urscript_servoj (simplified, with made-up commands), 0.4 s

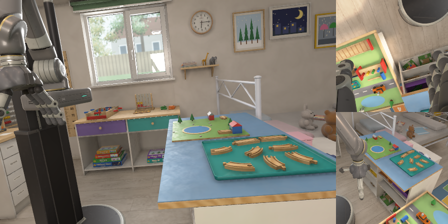R joints 59 22 15 116 -21 50 -142, 389 -339 1019, 0 0 -100, 0 100 0, 152, tips 0 -92 176, 30 90 178, 0 90 178, -30 90 178. Torso joints 826. Base. Camera 1043 -698 1121, -44 88 -17, 90 43 -10
servoj([1.0234, 0.3787, 0.2581, 2.0284, -0.3682, 0.8740, -2.4815])
rq_move(0)
set_thumb([0.000, -0.092, 0.176])
set_index([0.030, 0.090, 0.178])
set_middle([0.000, 0.090, 0.178])
set_ring([-0.030, 0.090, 0.178])
set_torso([0.826])
set_base([0.000, 0.000, 0.0000])

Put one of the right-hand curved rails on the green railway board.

servoj([1.0202, 0.3822, 0.2575, 2.0257, -0.3706, 0.8745, -2.4778])
set_base([0.021, 0.000, 0.0052])
